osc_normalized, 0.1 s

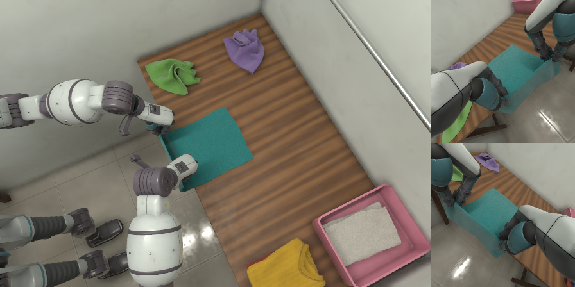R 555 6 108, -16 2 -99, 96 22 -15, 0, tips 20 47 154, 31 62 155, 6 61 155. L 554 187 108, -16 -2 -99, -97 21 15, 0, tips 22 -47 154, 31 -62 155, 5 -59 153. Base. Camera 562 -269 1148, 14 30 -94, 90 -43 0

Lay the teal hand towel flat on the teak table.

[0.042, -0.005, -0.019, -0.012, 0.032, 0.002, 1.00, 0.000, 0.000, 0.000, 0.000, 0.000, 0.000, 0.000, 0.000, 0.000, 0.042, -0.004, -0.019, 0.011, 0.041, 0.000, 1.00, 0.000, 0.000, 0.000, 0.000, 0.000, 0.000, 0.000, 0.000, 0.000, 0.000, 0.000, 0.000]
